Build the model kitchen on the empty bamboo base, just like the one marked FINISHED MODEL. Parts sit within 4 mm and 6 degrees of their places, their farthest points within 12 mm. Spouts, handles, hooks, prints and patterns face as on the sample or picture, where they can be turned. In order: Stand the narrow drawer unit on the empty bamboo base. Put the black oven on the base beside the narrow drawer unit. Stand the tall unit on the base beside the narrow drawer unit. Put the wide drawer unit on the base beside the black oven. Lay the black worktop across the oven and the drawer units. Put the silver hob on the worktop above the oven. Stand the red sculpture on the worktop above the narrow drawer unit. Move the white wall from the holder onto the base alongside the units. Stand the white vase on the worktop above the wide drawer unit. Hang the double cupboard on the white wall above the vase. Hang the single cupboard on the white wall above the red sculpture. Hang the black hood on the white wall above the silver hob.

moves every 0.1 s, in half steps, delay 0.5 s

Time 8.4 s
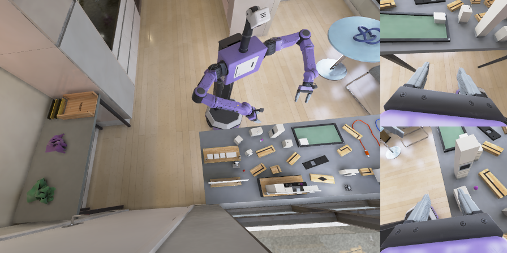C566 R608791380567574499498500400067e492727403 L702801416488575434402500519069e705744539

B524500491
R499498506 B514500495
hold
hold
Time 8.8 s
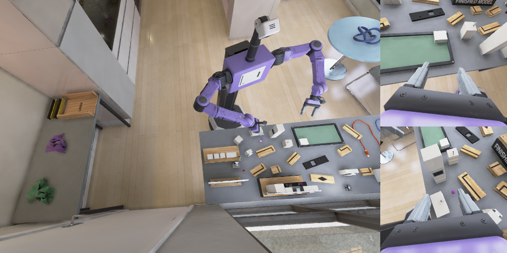C566 R609791357567574495492500400067e495727386 L705801386483575436403500525069e717744508

hold
hold
hold
hold
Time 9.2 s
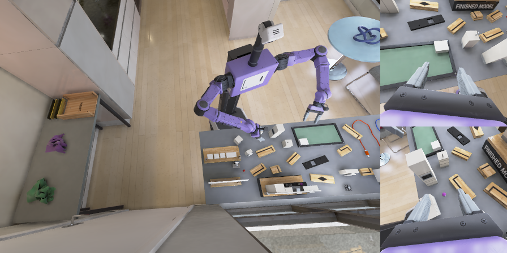C566 R609791347566574493489500401067e496727378 L706801375482575436404500528069e721744493

hold
hold
hold
hold
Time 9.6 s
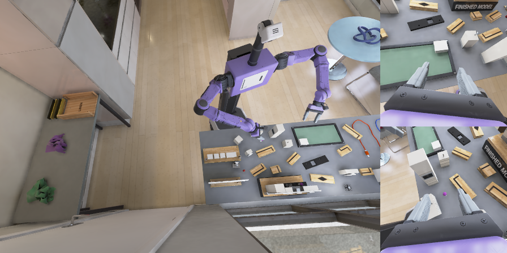C566 R608791349567574493489500401067e495727379 L705801376482574436404500528069e721744493

hold
R518502488
R539506477500498500500
R570512463
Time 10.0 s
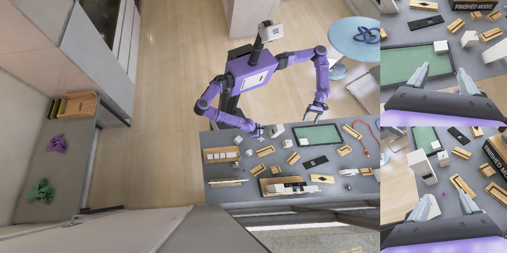C566 R608791348566574493489500401067e495727379 L705801376482574436404500528069e721744493

R593516450500496502500
R610520446500496502500
R620522448500494502500
R625524456500494502500
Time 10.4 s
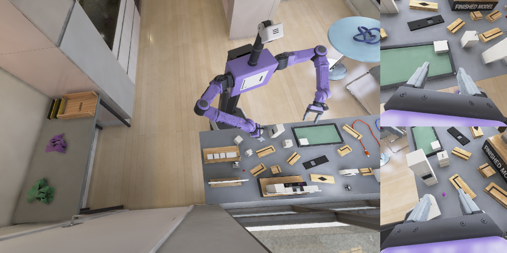C566 R609791348567574493489500401067e496727378 L705801375482574436404500528069e721744493

R626526464500494502500
R628530481500494502500
R628532497500494502500
R613534513500494500500
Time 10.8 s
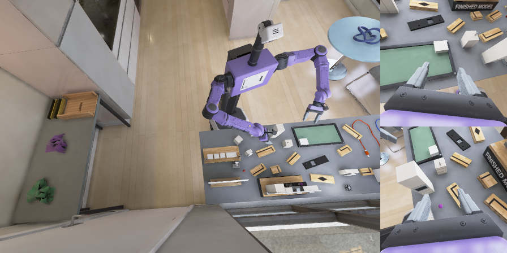C566 R624794340566575495492500400067e510728372 L705801375482575436404500528069e721744493

R594532525500494500500
R564530523498496500500
R541524514
R522516505
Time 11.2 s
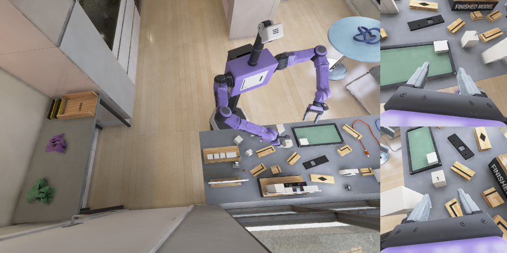C566 R644798335565576497495500400067e530733366 L705801375482575436404500528069e721744493

R510510501
R506506501
R502502500
hold
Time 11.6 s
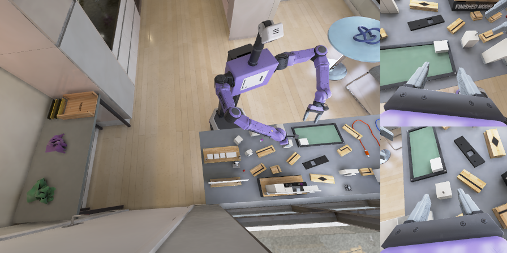C566 R658803338564577499499500400067e546739367 L705801375482574436404500528069e721744493

hold
R510518499
R522536499500498500500
R536556501
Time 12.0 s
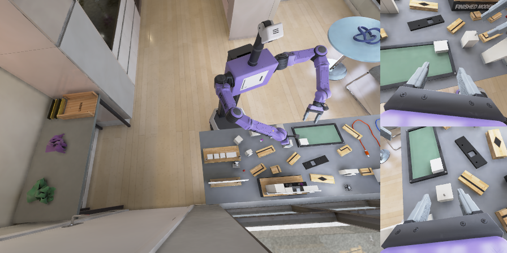C566 R660805338564577499499500400067e549740367 L705801375482574436404500528069e721744493

R542564502
R536556501
R526544501
R516526500
R510516499
